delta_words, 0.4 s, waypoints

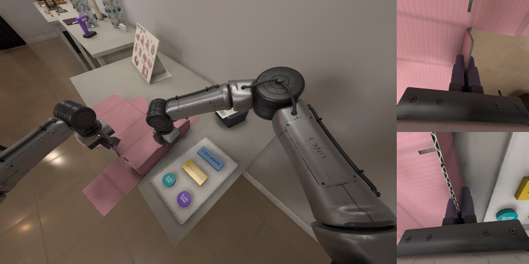R -122 482 289, 0 100 0, 81 0 -58, 3. L -370 466 272, -3 100 1, -58 -1 -82, 3. Base. Head -22 55. Camera 531, 0 82 58, 100 0 0

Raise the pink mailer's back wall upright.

R left 3 down 1 away 1 cw 1 close 3 L right 49 up 3 near 33 tipnear 1 cw 1 tipright 2 open 1 B500500500
